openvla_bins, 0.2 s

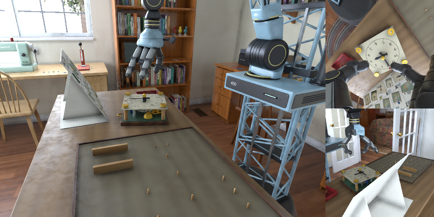R -46 -152 882, -3 93 37, -46 32 -83, 52, tips 0 -38 162, 30 125 157, 0 37 165, -30 125 157. Base. Camera 396, 2 -93 -38

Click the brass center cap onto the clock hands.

141 111 123 128 128 128 99 128 128 128 128 128 128 128 128 128 128 128 128 128 128 128
